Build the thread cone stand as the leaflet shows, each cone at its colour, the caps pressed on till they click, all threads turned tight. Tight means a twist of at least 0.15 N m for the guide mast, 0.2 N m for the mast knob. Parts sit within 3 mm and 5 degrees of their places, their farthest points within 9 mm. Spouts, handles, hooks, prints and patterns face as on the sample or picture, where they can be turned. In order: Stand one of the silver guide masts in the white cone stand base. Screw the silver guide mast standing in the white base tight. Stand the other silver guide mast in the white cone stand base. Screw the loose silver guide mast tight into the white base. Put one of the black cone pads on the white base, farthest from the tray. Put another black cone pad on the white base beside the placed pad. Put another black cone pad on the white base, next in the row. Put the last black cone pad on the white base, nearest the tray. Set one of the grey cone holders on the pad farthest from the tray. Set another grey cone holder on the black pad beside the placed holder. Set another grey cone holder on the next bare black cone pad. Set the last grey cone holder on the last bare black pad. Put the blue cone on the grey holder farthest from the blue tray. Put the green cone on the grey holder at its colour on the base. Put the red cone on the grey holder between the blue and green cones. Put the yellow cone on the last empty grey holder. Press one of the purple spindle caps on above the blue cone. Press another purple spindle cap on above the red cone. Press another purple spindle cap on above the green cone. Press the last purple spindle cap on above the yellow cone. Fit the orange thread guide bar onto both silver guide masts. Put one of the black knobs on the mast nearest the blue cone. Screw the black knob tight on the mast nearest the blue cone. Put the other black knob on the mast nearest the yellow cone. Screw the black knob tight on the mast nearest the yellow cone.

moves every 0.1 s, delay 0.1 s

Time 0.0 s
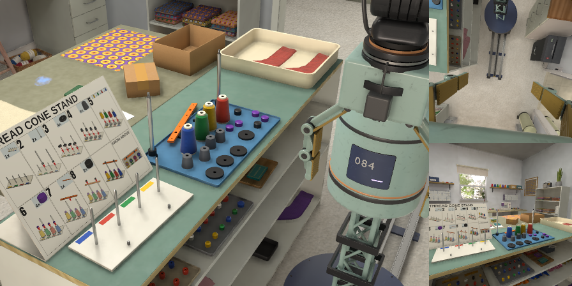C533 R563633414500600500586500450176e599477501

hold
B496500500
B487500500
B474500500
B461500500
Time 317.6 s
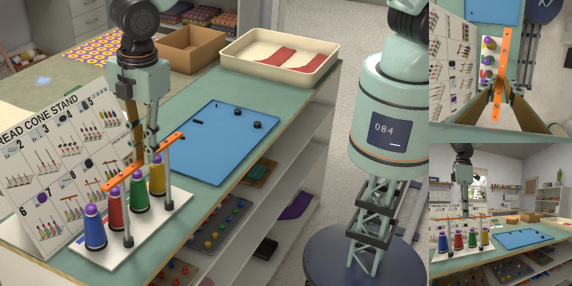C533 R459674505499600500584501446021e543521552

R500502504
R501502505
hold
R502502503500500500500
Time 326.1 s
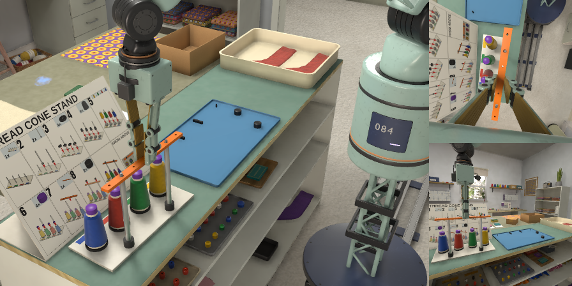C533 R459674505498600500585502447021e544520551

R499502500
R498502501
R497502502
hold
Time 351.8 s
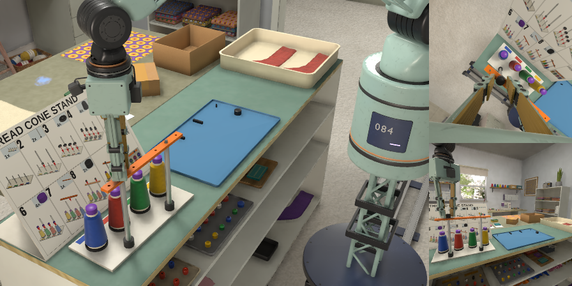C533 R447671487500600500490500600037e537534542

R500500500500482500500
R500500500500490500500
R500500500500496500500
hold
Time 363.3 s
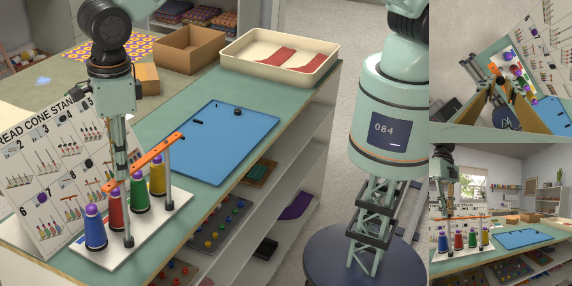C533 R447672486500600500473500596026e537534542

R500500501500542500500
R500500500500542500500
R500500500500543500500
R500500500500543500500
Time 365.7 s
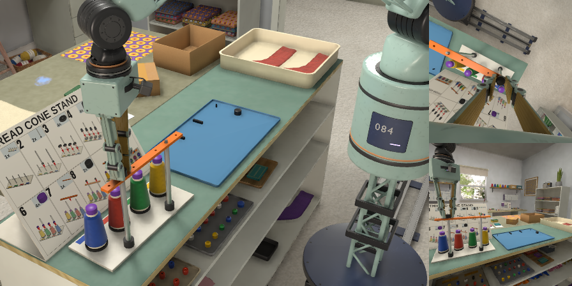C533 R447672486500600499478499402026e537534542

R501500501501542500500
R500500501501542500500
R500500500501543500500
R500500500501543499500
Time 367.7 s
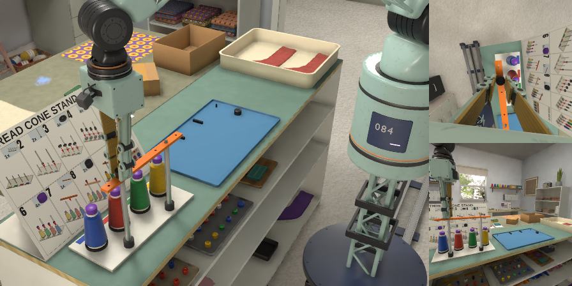C533 R447672486499600501431499573026e537534541

hold
hold
R500501499500499500500
R500500499500486500500
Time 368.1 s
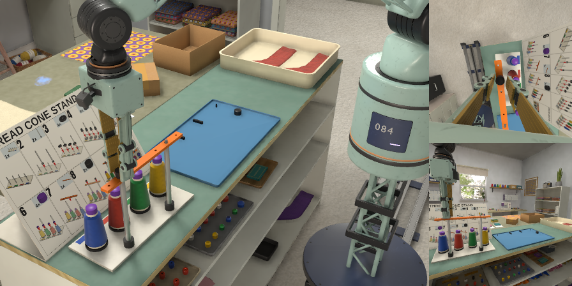C533 R447672487500600500431500572037e537534542

R500500500500470500500
R500500500500460500500
R500500500500458500500
R500500500500457500500
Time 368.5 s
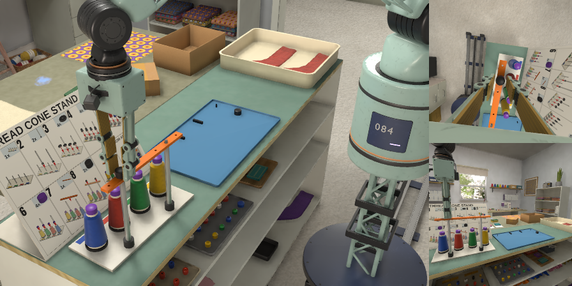C533 R447672487500600500413500550037e537534542

R500500500500457500500
R500500500500457500500
R500500500500458500500
R500500500500458500500
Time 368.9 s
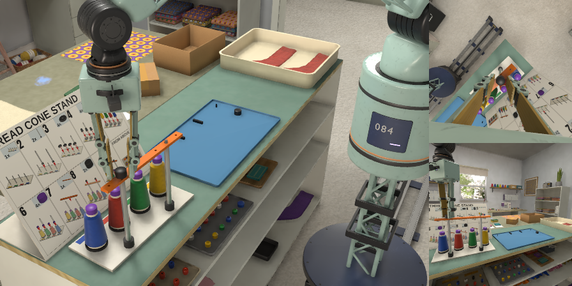C533 R447672487500600500401500490036e537534542

R500500500500458500500
R500500500501457500500
R500500500501457500500
R500500500500458500500
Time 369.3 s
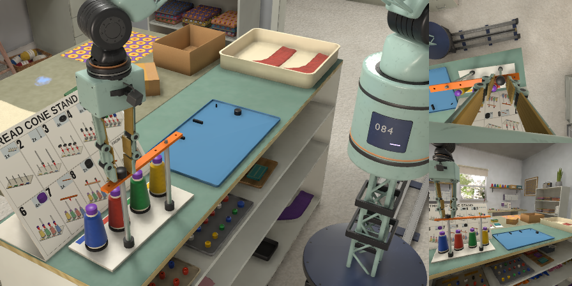C533 R447672487500600500431500428037e537534542

R500500500500458500500
R500500500500457500500
R500500500500457500500
R500500500500458500500
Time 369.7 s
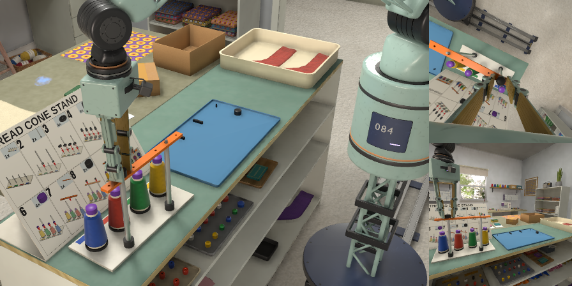C533 R447672487500600500486500401036e537534542

R500500500500458500500
R500500500500458500500
R500500500500457500500
R500500500500457500500
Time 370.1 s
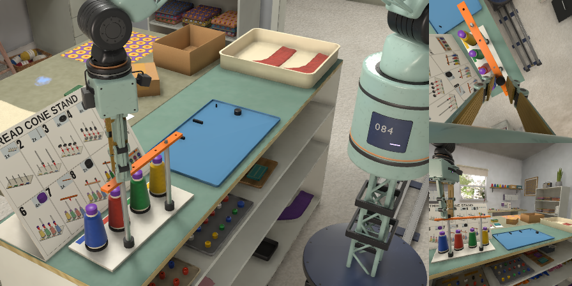C533 R447672486500600500546500411037e537534542

R500500500500458500500
R500500500501458500500
R500500500501458500500
R500500500500457500500
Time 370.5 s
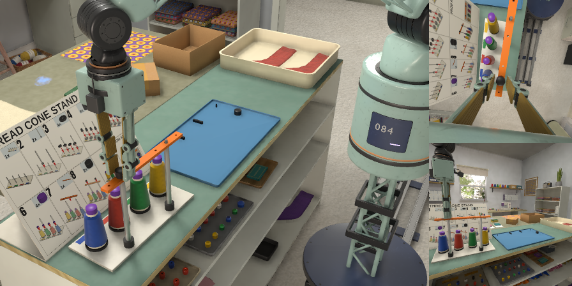C533 R447672487500600500585500448037e537534542

R500500500500457500500
R500500500500457500500
R500500499500458500500
R500500500500458500500
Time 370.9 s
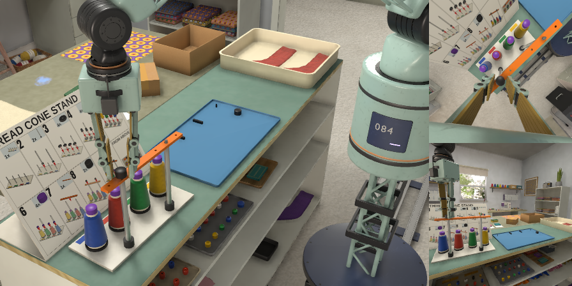C533 R447672486500600500599500516036e537534542

R500500501500458500500
R500500500500458500500
R500500500500457500500
R500500500500457500500
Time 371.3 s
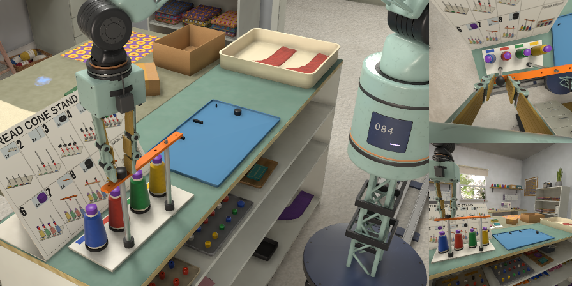C533 R447672487500600500572500570037e537534542

R500500500500458500500
R500500500500458500500
R500500500500458500500
R500499500500462500500
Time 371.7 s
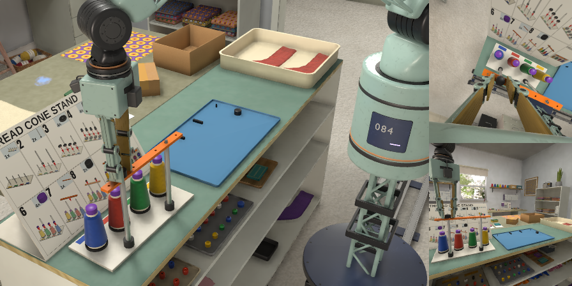C533 R447672486500600500525500597037e537534542

R500500500500469500500
R500500500500478500500
R500500500500486500500
R500500500500493500500
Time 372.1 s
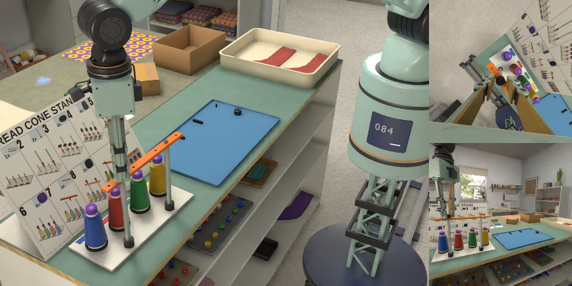C533 R447672486500600500471500596036e537534542

hold
hold
hold
R500500500500500500483
hold
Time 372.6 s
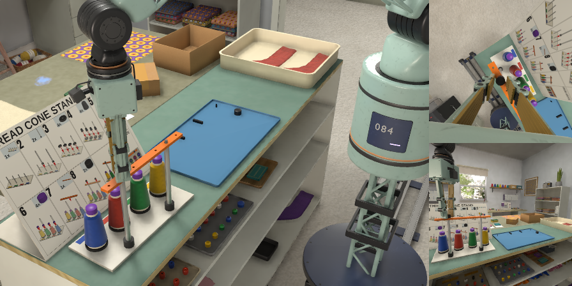C533 R447672486500600500465500594037e537534542

hold
hold
hold
hold
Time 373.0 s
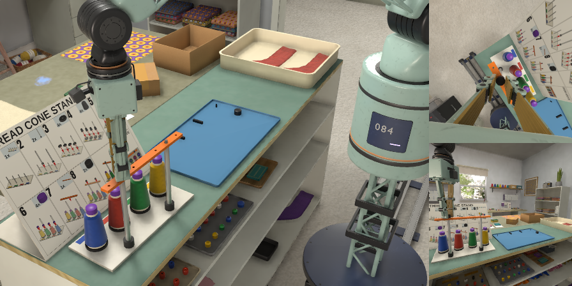C533 R447672486500600500465500594028e537534542

R500500501500507500500
R500500501500523500490
R500500500500536500500
R500500500500542500500
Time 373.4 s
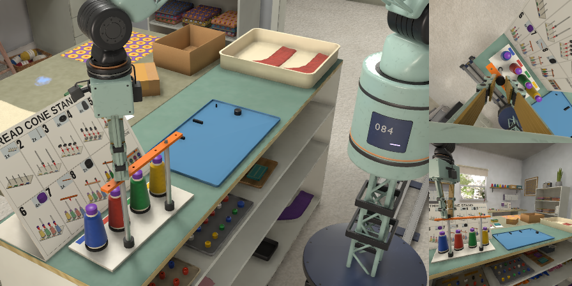C533 R447672486500600500486500599027e537534542

R500500500500543500500
R500500501500543500500
R500500501500542500500
R500500500500542500500
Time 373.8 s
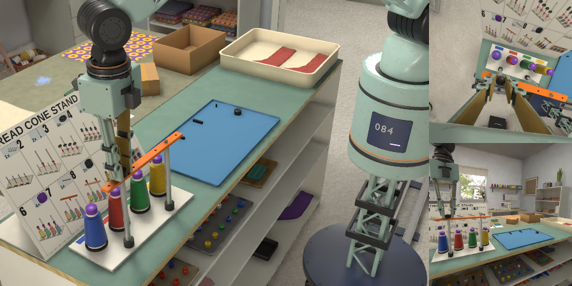C533 R447672486500600500546500589027e537534542

R500500500500543500500
R500500500500543500500
R500500501500542500500
R500500501500542500500
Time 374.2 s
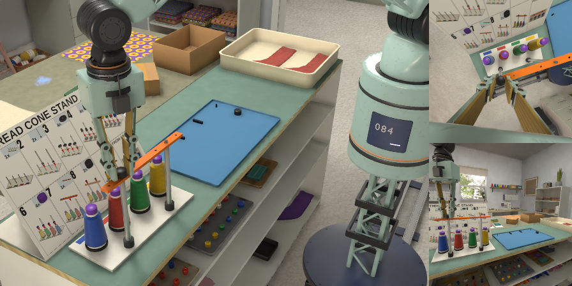C533 R447672486500600500589500545027e537534542

R500500501500543500500
R500500500500543500500
R500500500500542500500
R500500500500542500500
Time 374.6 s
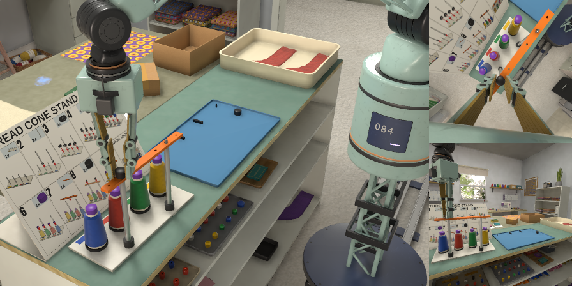C533 R447672486500600500600500492027e537534542

R500500501500543500500
R500500501500543500500
R500500501500542501500
R500500500501542500500
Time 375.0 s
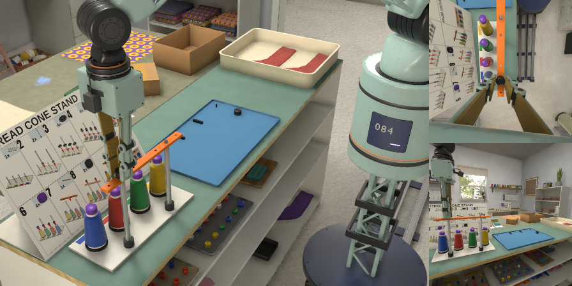C533 R447672486500600500571500430027e537534542

R500500500500542500500
R500500501500543500500
R500500501500543501500
R500500500501543500500
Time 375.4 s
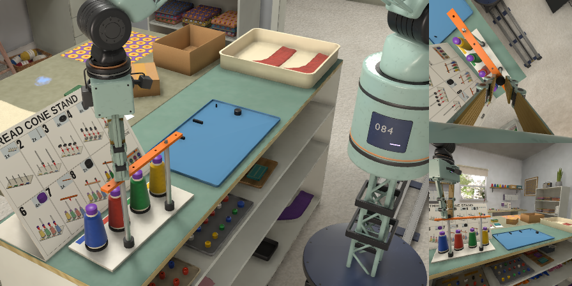C533 R447672486500600500517500401027e537534542

R500500500500542500500
R500500500500542500500
R500500501500542500500
R500500500501543500500
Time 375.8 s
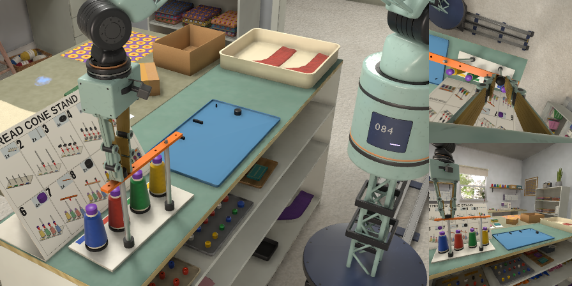C533 R447672486500600500456500410027e537534542

R500500500500543500500
R500500500500542500500
R500500501500542500500
R500500500500543500500
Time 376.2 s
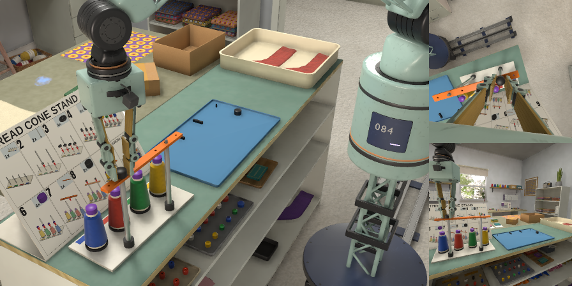C533 R447672486500600500412500452027e537534542

R500500500500543500500
R500500500500543500500
R500500500500542500500
R500500501500542500500
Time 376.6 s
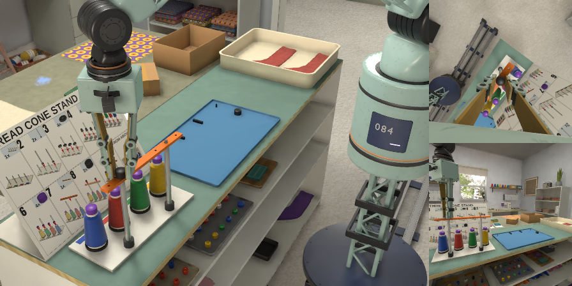C533 R447672486500600500401500513027e537534542

R500500500500540500500
R500500500500535500500
R500500500500527500500
R500500501500518500500
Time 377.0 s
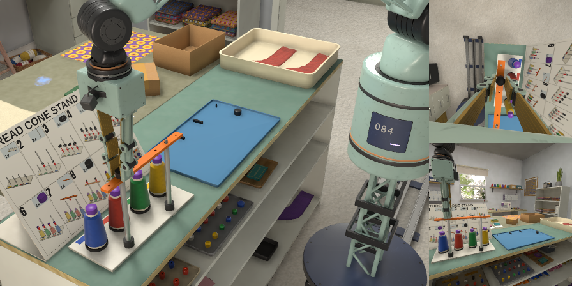C533 R447672486500600500419500559027e537534541

R500500501500510500500
R500500500500505500500
hold
hold
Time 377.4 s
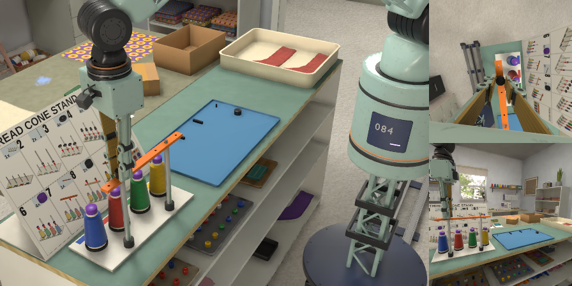C533 R447672486500600500431500573027e537534541

R500500501500499500510
hold
hold
hold
hold
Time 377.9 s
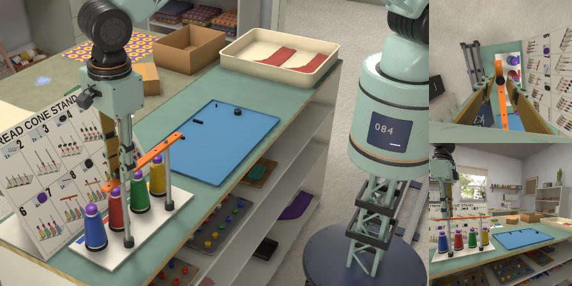C533 R447672487500600500431499572037e537534542

R500500499500488500500
R500500499500472500500
R500500500500463500500
R500500500500461500500
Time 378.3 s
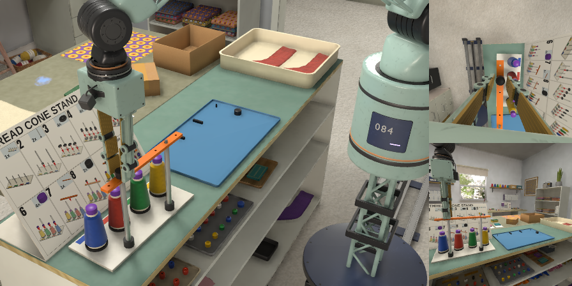C533 R447672487500600500423500564037e537534541

R500500500500462500500
R500500500500462500500
R500500500500462500500
R500499500500462500500
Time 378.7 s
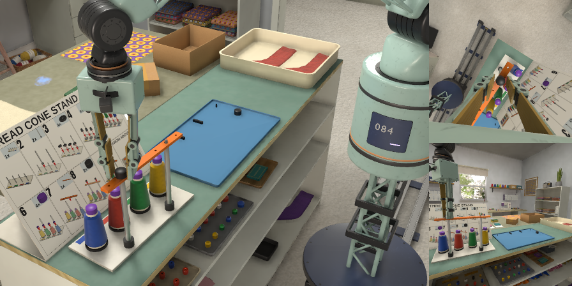C533 R447673486499600500400499506037e537534542

R500500500500462500500
R500500500500461500500
R500500500501461500500
R500500500501462500500
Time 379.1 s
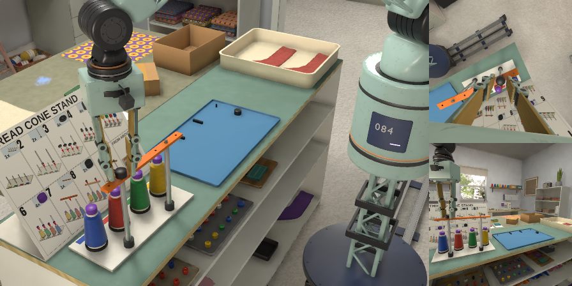C533 R447672487499600500413499452037e537534542

R500500500500462500500
R500500501500462499500
R500500500500465499500
R500500499500470500500
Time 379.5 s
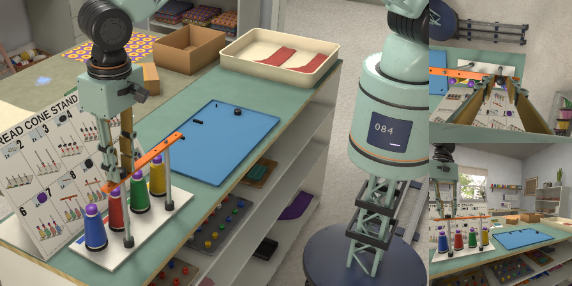C533 R447672487500600500452500412037e537534542

R500500500500478500500
R500499501500486500500
R500500500500493500500
hold
